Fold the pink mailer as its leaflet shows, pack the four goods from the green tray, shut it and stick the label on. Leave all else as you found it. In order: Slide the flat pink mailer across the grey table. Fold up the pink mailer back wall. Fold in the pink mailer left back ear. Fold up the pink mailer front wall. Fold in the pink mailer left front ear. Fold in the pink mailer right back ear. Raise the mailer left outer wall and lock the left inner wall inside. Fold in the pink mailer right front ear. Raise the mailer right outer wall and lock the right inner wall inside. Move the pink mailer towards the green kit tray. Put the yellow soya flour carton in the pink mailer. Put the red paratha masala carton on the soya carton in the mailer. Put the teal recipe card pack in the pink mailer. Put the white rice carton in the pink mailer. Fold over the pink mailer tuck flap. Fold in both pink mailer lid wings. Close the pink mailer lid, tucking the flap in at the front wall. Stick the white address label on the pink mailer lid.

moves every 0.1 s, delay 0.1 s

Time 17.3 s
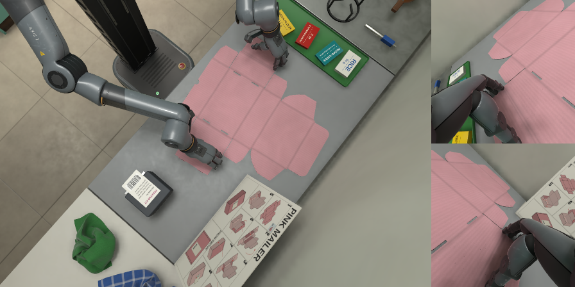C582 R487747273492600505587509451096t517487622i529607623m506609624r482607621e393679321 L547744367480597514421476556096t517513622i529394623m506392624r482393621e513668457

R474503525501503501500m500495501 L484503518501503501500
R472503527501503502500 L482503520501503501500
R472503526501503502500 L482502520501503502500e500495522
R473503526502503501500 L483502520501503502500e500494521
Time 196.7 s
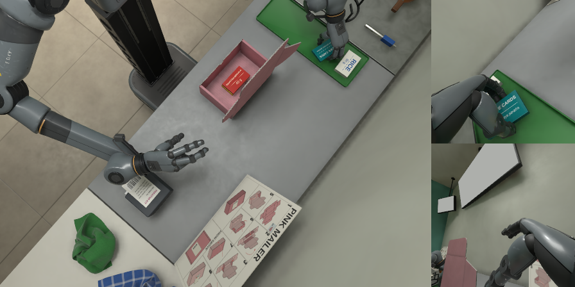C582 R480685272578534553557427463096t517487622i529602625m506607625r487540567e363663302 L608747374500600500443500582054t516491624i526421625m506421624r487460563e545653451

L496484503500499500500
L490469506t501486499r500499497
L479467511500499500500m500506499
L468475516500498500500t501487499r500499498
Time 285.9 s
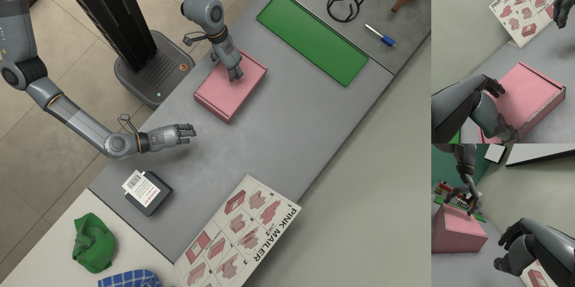C582 R470717284554583516582444510027t516525624i525569625m506569624r487540566e360682326 L507721345494600505430492571078t517499624i528406625m506403625r487459566e519660447

R451506480509508493500e482507521 L518495510498514499500m500505500r500500501
R450507480509508493500t500498500i500502500 L517495510498514499500t500496500i500505500m500505500
R451506481509508493500m500501500 L517495510498514498500m500505500
R452506481509508493500m500501500 L518495509498514498500t500494500m500502500r500500499
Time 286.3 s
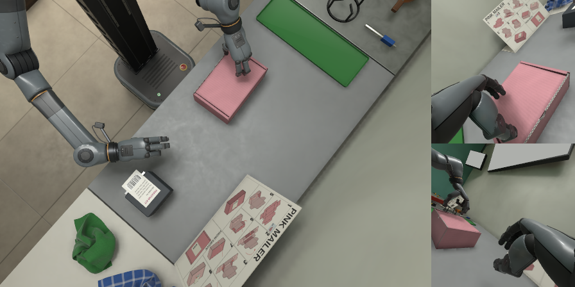C582 R449719276565574519576435492031t516523624i526571625m506571624r487540566e352685334 L515719349497600503447496585069t517496623i527411625m506409624r487459567e522654457

R452506481509508493500 L517495508498514499500t501485500i500507500m500506500r500500497e505481514
R452506481509508493500t500498500i500501500m500501500 L516496507499514499500t500496500i500505500r500501500
R452506481509508493500m500501500 L514497505499515499500t500499500m500505500r500500501
R452506481509508493500i500502500m500502500 L511498503499517500500t500499500i500502500m500502500r500500501
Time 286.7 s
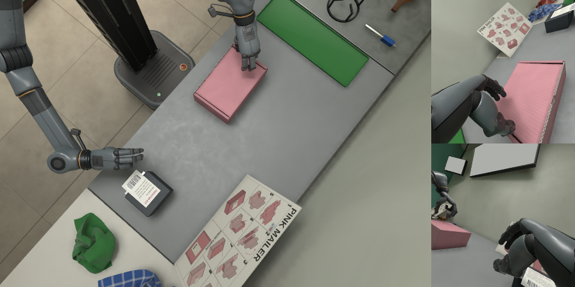C582 R431720269574565519567430477032t516522624i526571625m506571624r487540566e347685339 L521717352499600501464499593055t517487624i527416625m506414624r487459565e524647463

R452506481509508493500 L510498500499517500500t500490499i500505500m500504500r500499498
R457505483508507493500m500501500 L509498498500517500500t500496500m500505500r500500501
R475503490505504496500 L509499497500518500500t500499500r500500501
R493501497 L508499496500518500500t500499500i500502500m500502500r500500501
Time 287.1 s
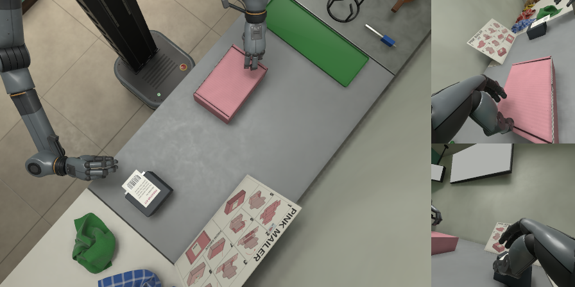C582 R410722261583553517555427460036t516521624i526573625m506573625r487540566e346685338 L526716353500600500488500599046t517482623i526421625m506418624r487459565e525640462

R500500500 L508499497500518499500t501490498i500505499m500504499r500500498
L508499498500518499500t500497500i500504500m500505500r500501500
L508499498501518500500r500500501
L507499497501518500500t499501501i500503501m500504501r500500501
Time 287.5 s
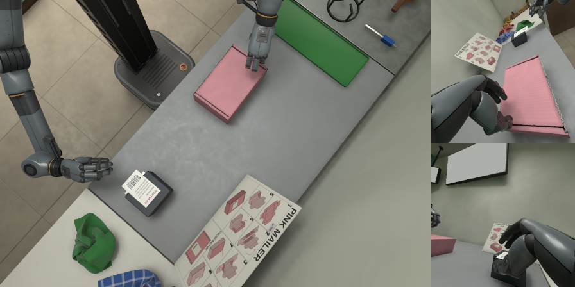C582 R406722259585551517553427457036t516521624i526573625m506573625r487540566e347684338 L530716351500600499518501598035t517476622i526426624m506424624r487460566e527634457

L506499497500518500500t500502500i500501500m500501500
L505500497500516500500t500494499i500503499m500503499r500500499
L503500498500510500500t500499500i500501500m500502500r500500499
Lt500495500i500504500m500503500
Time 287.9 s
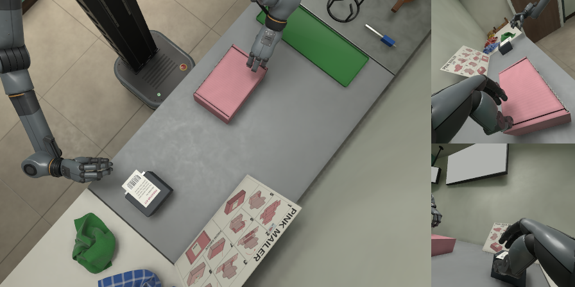C582 R406723259584551517553427457036t516521624i526573625m506573625r487540566e346684338 L533715350500600500543500590034t517478623i526428625m506427624r487460567e526637452

Lt501491498i500506499m500505499r500500497
L500499501t500501500i500501500m500499500r500500501
Li500498500m500499500
Re495495497 Lm500498501
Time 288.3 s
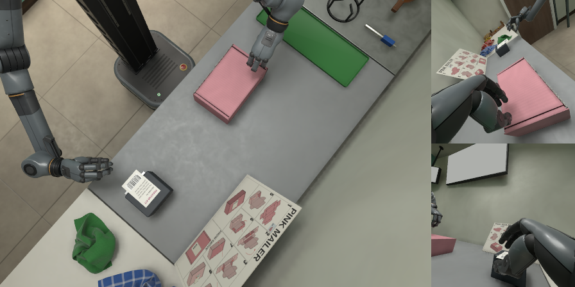C582 R406723259584551517553427457036t516521624i526573625m506573625r487540566e346684338 L533715350500600500546500589022t517471622i525433624m506431624r487460565e526637451

Re488488494
Re485484492
Re486483490
Re488482489
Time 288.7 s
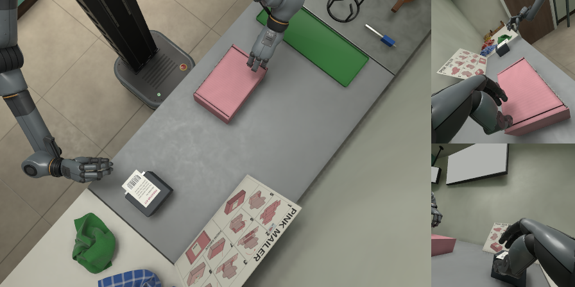C582 R406722259584551517553427457036t516521624i526573625m506573625r487540566e342680335 L533715350500600500546500589031t517477623i526430624m506429625r487460567e526637451

Re489481489
R500500501e491481488
Re493480486
Re495480485 L500500500
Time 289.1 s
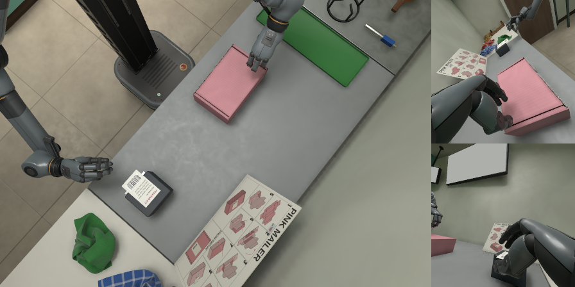C582 R406723259584551517553427457036t516521624i526573625m506573625r487540566e338672331 L533715350500600500546500589031t517477623i526430624m506429625r487460567e526637451

Re497480485
Re500480484
Re502480484
R500500500e504480484
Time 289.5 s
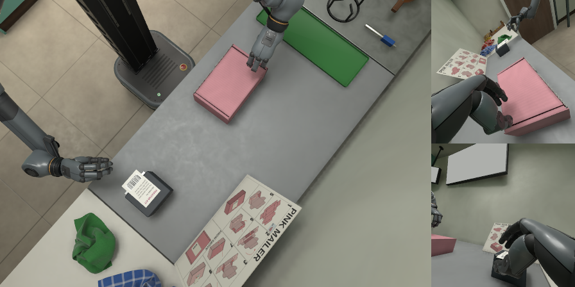C582 R406723259584551517553427457036t516521624i526573625m506573625r487540566e336663324 L533715350500600500546500589031t517477623i526430624m506429625r487460567e526637451

Re507481483
Re509482484
Re510485485
Re511486486
